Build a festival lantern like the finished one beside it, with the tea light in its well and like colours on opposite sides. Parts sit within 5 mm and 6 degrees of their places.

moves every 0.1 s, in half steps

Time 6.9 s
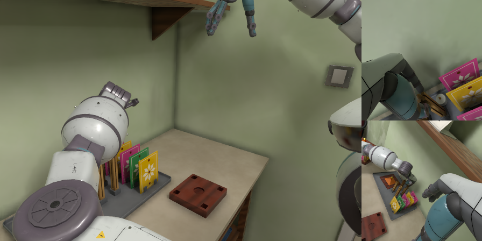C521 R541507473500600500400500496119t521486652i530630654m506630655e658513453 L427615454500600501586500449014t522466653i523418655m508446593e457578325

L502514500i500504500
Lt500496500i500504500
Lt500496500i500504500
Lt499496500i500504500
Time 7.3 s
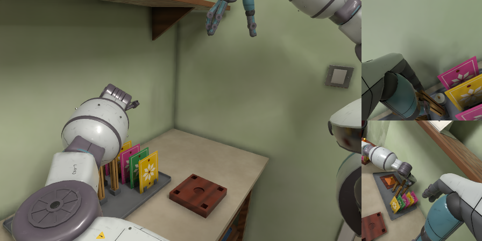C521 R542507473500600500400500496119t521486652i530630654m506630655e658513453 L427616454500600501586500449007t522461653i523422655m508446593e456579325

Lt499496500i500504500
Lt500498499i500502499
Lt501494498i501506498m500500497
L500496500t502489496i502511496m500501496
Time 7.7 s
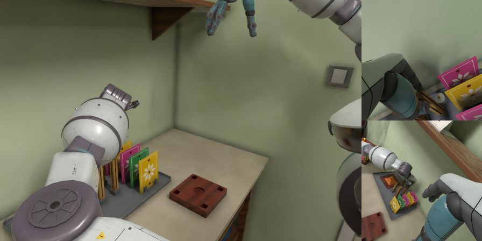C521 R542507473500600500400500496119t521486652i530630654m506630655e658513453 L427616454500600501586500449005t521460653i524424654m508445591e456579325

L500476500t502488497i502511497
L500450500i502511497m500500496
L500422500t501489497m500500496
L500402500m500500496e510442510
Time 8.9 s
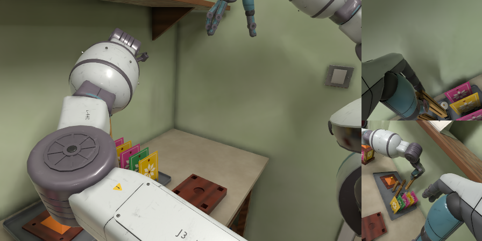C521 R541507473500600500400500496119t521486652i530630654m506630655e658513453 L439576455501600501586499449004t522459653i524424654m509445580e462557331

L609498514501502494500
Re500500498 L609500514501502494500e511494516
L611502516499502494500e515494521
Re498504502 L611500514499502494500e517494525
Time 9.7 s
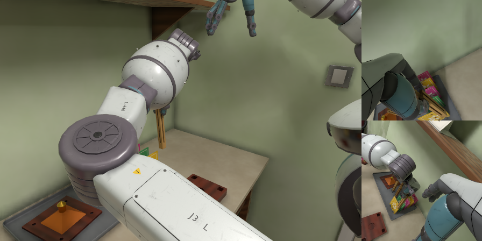C521 R541507473500600500400500496119t521486652i530630654m506630655e658513453 L485576461509600502585494447004t522459653i524424654m509445580e469556340

L611506514501502494500e526486529
L607512515501502494500e528452517
L595538513501502494500e523442503
L580566510502502491500e518448498
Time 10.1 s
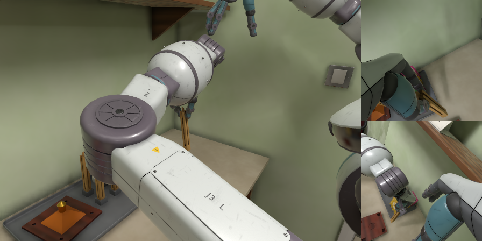C521 R542507473500600500400500496119t521486652i530630654m506630655e658513453 L507582464512599503584491446005t522459653i524424654m509444579e474548344

L550590506502502491500e505476495
L523598503501502494500e491518498
L504596501501502494500e480556500
L500582500e480562502
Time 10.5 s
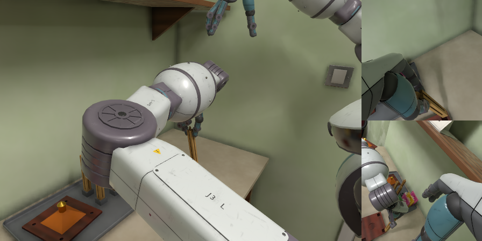C521 R541507473500600500400500496119t521486652i530630654m506630655e658513453 L512601465517599504583488445005t522459653i524424654m509444579e474550344

L498558500501500496500
L500536500
L500518500
hold
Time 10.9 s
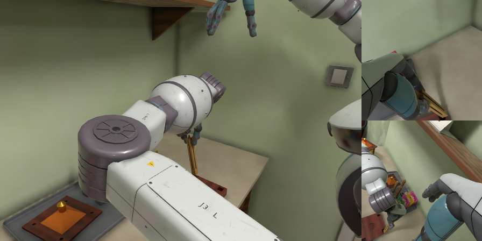C521 R542507473500600500400500496119t521486652i530630654m506630655e658513453 L512608465518598504582487445005t522459653i524424654m509444579e472557344

hold
hold
L502500498
L505498493500498500500
L506498489500498502500
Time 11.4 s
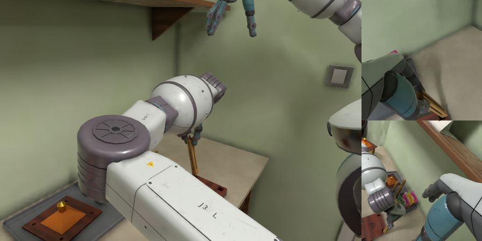C521 R541507473500600500400500496119t521486652i530630654m506630655e658513453 L513608464518598504583487445005t522459653i524424654m509444579e471557344

L506498489500496502500
L506500489500496502500
L506498491500496502500
L504500491t503489497
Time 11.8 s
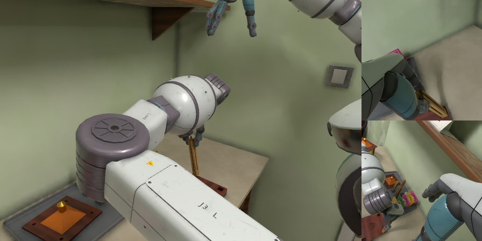C521 R541507473500600500400500496119t521486652i530630654m506630655e658513453 L514608462516599505584489448005t522459653i524424654m509444579e471556344

L501504494
L497506496498498500500
L494506499
L494506501500500500500
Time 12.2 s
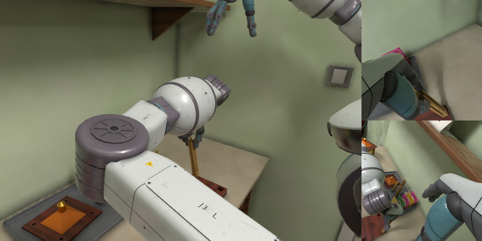C521 R542507473500600500400500496119t521486652i530630654m506630655e658513453 L513609461516599505585489448005t523459653i524424654m509444579e471556343

L492506500
L493506497
L493504497
L496506499
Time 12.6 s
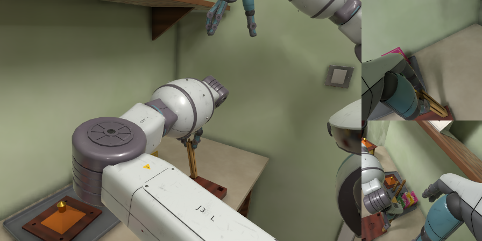C521 R541507473500600500400500496119t521486652i530630654m506630655e658513453 L512610461516599505585489448005t523459653i524424654m509444579e470557343

L500504502499500504500
L509504502500500508500
L515502503500500508500
L515502501498500509500e515484513
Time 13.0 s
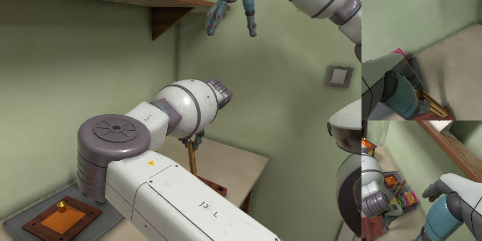C521 R542507473500600500400500496119t521486652i530630654m506630655e658513453 L513611461511599504585492448005t523459653i524424654m509444579e471556344

L513502501498500509500e515482511
L513502501499500506500
L513506501499500506500
L513504503499500506500
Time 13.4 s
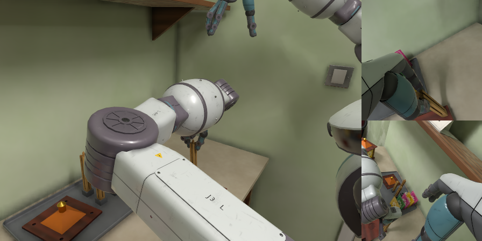C521 R541507473500600500400500496119t521486652i530630654m506630655e658513453 L516611462506600504585497448005t523459653i524424654m509444579e474554346

L513504503500500508500
L513504501500500508500
L513506501497500507500
L513506501497500507500
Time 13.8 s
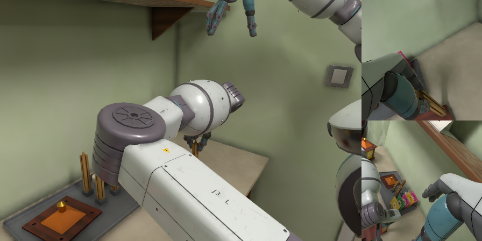C521 R542507473500600500400500496119t521486652i530630654m506630655e658513453 L518612462501600502585500448005t523459653i524424654m509444579e477553349

L511506502499500506500
L509510502499500504500
L506512501499500504500
L504512501t501489497
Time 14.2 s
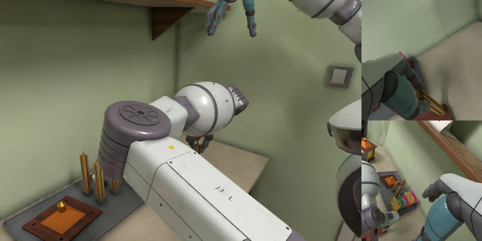C521 R542507473500600500400500496119t521486652i530630654m506630655e658513453 L519614462497600502585503448005t523459653i524424654m509444579e479552351

L502508500
L502506500
hold
L500502500
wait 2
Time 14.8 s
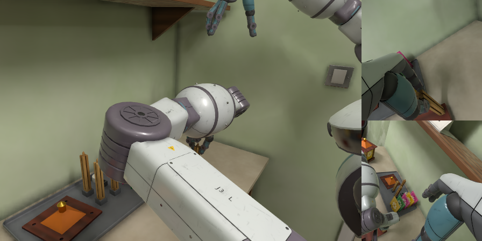C521 R542507473500600500400500496119t521486652i530630654m506630655e658513453 L520615462497600502585503448006t522460653i524423654m509444579e479553352

Lt501493498i501508498
Lt500498499i500502499
Lt500501500i500499500
hold
Li500499500
Lt500501500i500499500
Lt500503500i499497500
Lt500509500i499492500m500501505
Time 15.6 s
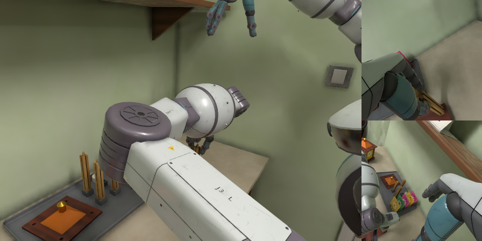C521 R542507473500600500400500496119t521486652i530630654m506630655e658513453 L520615462497600502585503448011t522463653i524420655m509444579e479553352

Lt500510500i499491500m500500507
Li499494500m500500507
Lt499504500i499497500m500500507
Lm500502505
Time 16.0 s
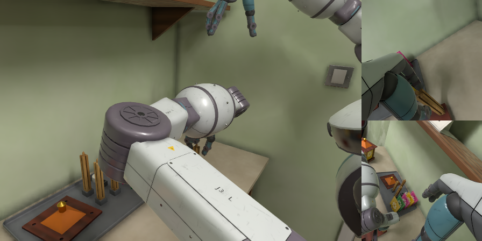C521 R542507473500600500400500496119t521486652i530630654m506630655e658513453 L520615462497600502585503448023t522472653i522412655m509445589e479553352

Lm500501505
hold
L500494500m500500502
L500474500e504482497
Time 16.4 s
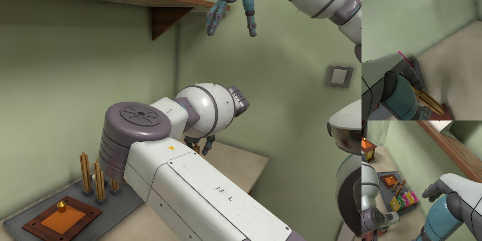C521 R541507473500600500400500496119t521486652i530630654m506630655e658513453 L520614462497600502585503448023t521472653i522412655m509446592e479553352

L500450500m500500501e505472495
L496434499e504464489
L487436495e499470486
L457448490e484476471
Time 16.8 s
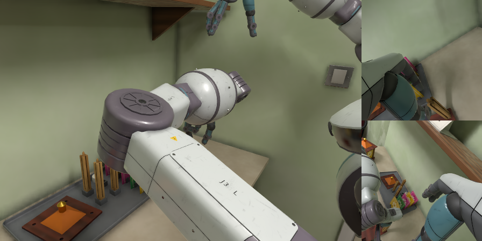C521 R542507473500600500400500496119t521486652i530630654m506630655e658513453 L518602462497600502585504448023t521472653i522412655m509446593e480546350

L425466485e469488459
L400486480e457502450
L391498478500500498500e454508446
L389506476
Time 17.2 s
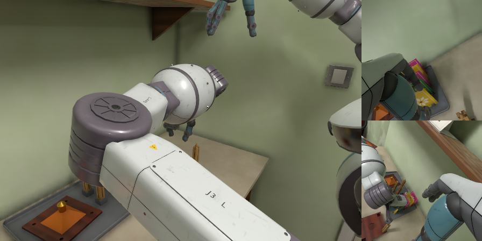C521 R541507473500600500400500496119t521486652i530630654m506630655e658513453 L497599458498600502585503448023t521472653i522412655m509446593e472546340

L389506476
L389506476
L389504476500500500500e465514450
L389504476e469510451
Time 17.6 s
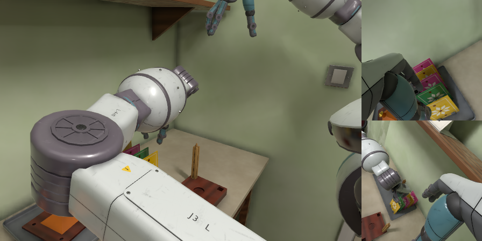C521 R541507473500600500400500496119t521486652i530630654m506630655e658513453 L474600452498600501585502448023t521472653i522412655m509446593e463550328

L389504476500498498500e472512453
L389504476e475512456
L389506476498500500500
L389506476
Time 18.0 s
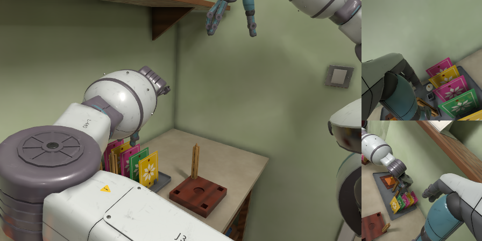C521 R542507473500600500400500496119t521486652i530630654m506630655e658513453 L451601447499600500585500448023t521472653i522412655m509446593e458552319

L389506476500500500500
L391504476e483514469
L395506477e487512476
L408504480500500500500e490512484
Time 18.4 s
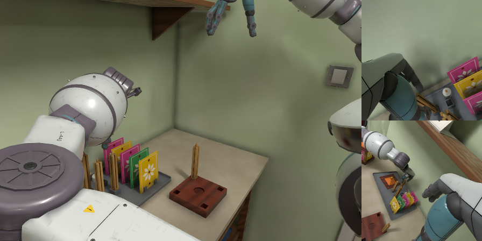C521 R541507473500600500400500496119t521486652i530630654m506630655e658513453 L429602443500600500585500448023t521472653i522412655m509446593e454556313

L425504483e493510485
L447500489
L466500493
L483498497
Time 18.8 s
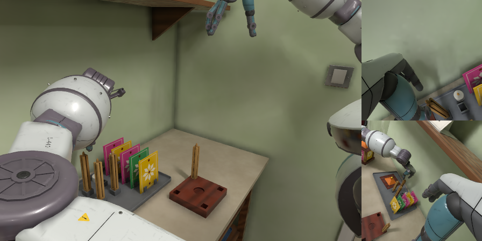C521 R541507473500600500400500496119t521486652i530630654m506630655e658513453 L418602440500600500585500448023t521472653i522412655m509446593e453557311

L496500499
hold
hold
L500520500t500499500i500502500
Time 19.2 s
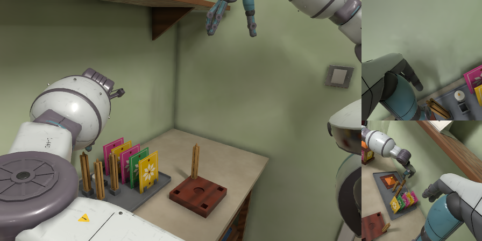C521 R542507473500600500400500496119t521486652i530630654m506630655e658513453 L418603440500600500585500448023t521472653i522412655m509446593e453558311

L500540500t500496500i500505500
L500554500
L498552500t500496500i501505500
L498542500t500497500i501505500e497514496
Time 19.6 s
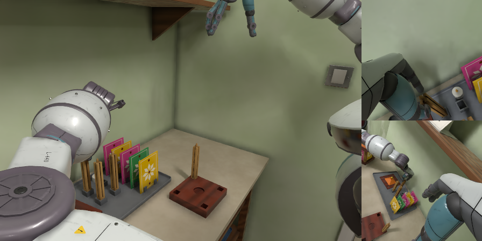C521 R541507473500600500400500496119t521486652i530630654m506630655e658513453 L418613440500600500585500448016t522468653i523417655m509446593e452563311

L500530500t500497500i501505500
L502514500t500497500i500505500
Lt500496500i500504500
Li500504500
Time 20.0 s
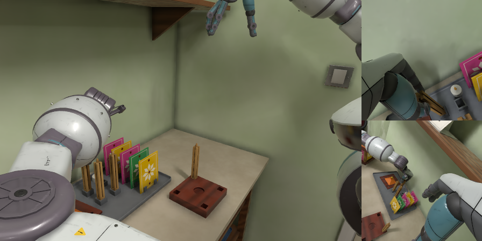C521 R542507473500600500400500496119t521486652i530630654m506630655e658513453 L418616440500600500585500448009t522464653i524423655m509446593e452564311

Lt500496500i501505500
Lt500496500i501505500
Lt500499499i500502499
Lt500494498i501506498m500500497
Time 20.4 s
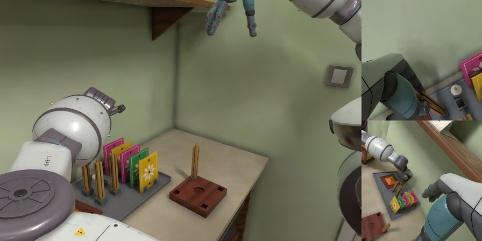C521 R542507473500600500400500496119t521486652i530630654m506630655e658512453 L418616440500600500585500448007t522463653i524426655m509446593e452564310

L500496500t501489497i502510496m500501496
L500478500t501488497i502511496m500500496
L500450500t501488497m500500496
L500420500i501511497m500500496
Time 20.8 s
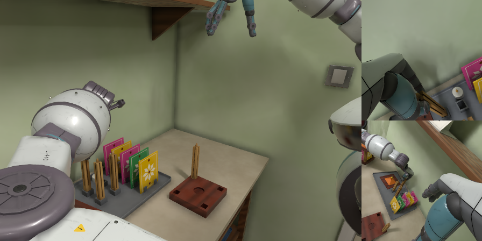C521 R541507473500600500400500496119t521486652i530630654m506630655e658513453 L418609440500600500585500448005t521462653i524427654m509446587e452562311

Re500500498 L500400500m500500496e512450508
L500392500m500500496e516444509
L502392500e518444509
L502404500m500500496
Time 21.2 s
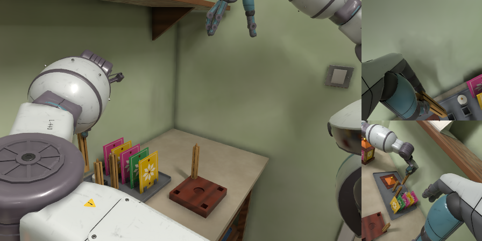C521 R542507473500600500400500496119t521486652i530630654m506630655e658513453 L418588440500600500585500448005t521462653i524427655m509446583e455552312

L503418504
L517444515
L534464528500500498500m500499498
L561482547499500496500e525484540
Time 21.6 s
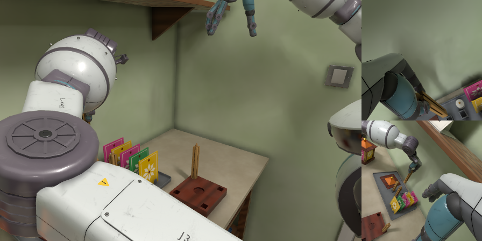C521 R541507473500600500400500496119t521486652i530630654m506630655e658513453 L423576444501600500585499448005t521462653i524427655m509445579e459546316

L579494557501500496500e526486548
L597500555e525488544
L602500540501500496500e519494533
L606500519501502494500e511492512
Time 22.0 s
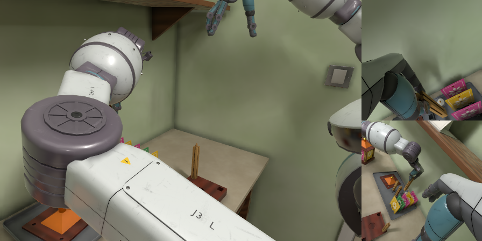C521 R542507473500600500400500496119t521486652i530630654m506630655e658513453 L443576454504600501585497448006t521462653i524427655m509445579e464543325

L606500500501502494500e504490499
L606498480501502494500e497488484
L606498468501500494500e493488475
L604500460501500494500e492486473
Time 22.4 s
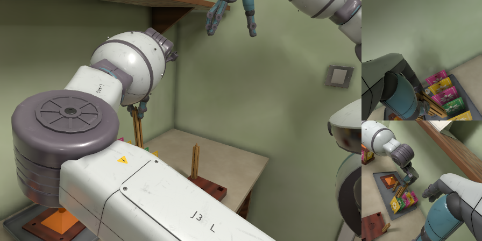C521 R541507473500600500400500496119t521486652i530630654m506630655e658513453 L466576450507600502585495447006t521462653i524427655m509445579e463541323

L604500458501502494500e493488475
L601506457500502492500e491496477
L598518459500502492500e492500483
L586544464500502492500e490514490
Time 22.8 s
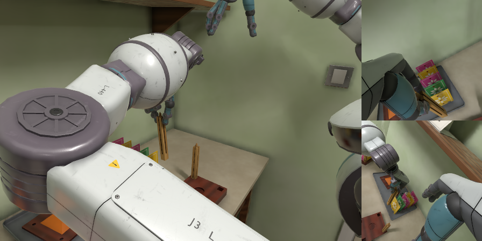C521 R542507473500600500400500496119t521486652i530630654m506630655e658513453 L487579441511599503584493446006t521462653i524427655m509445579e462539318

L571568469498502492500e486526493
L547590478498500492500t503488497m500499500e483540495
L524598489500500492500e481550496
L509594496e481554498
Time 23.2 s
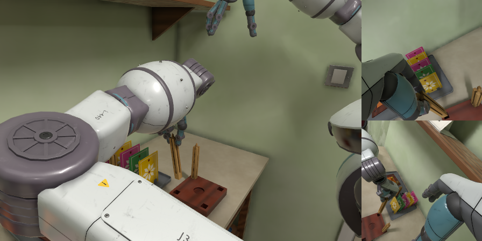C521 R542507473500600500400500496119t521486652i530630654m506630655e658513453 L496597437516599504583489446006t522461653i524427655m509444579e459547317

L500580500499502496500e485546499
L500556500e489534498
L500538500500500498500e494522499
L500516500
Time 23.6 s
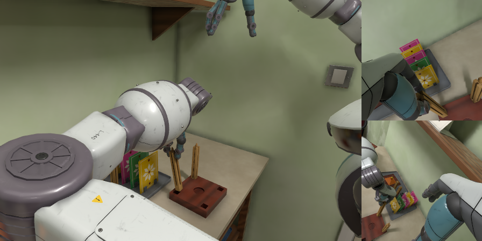C521 R541507473500600500400500496119t521486652i530630654m506630655e658513453 L496608438517598503583487445006t522461653i524426655m509444579e456554317

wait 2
L500500500
hold
L498502500502500500500
L496504501
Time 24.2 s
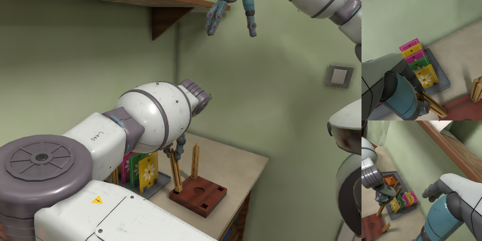C521 R542507473500600500400500496119t521486652i530630654m506630655e658513453 L496608438517598504583488445006t522461653i524426655m509444579e456555317

L494506499
L492506500
L491506498
L493504497
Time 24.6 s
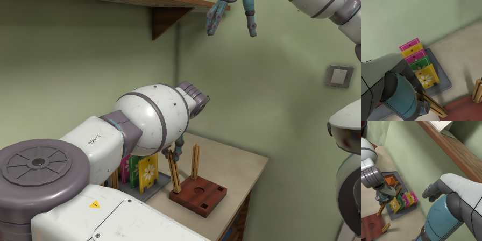C521 R541507473500600500400500496119t521486652i530630654m506630655e658513453 L494610437517598504583488445006t522461653i524426655m509444579e456556316

L494504499
L494504499
L500504500500502502500
L509502502499502506500
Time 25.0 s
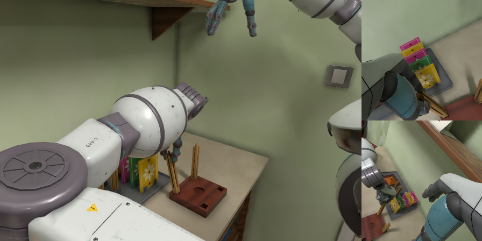C521 R541507473500600500400500496119t521486652i530630654m506630655e658513453 L493610437517598504583488445006t523461653i524426655m509444579e455557315

L515502503498500509500t501489497
L515502503498498509500
L513504501500500508500
L513504501499500506500
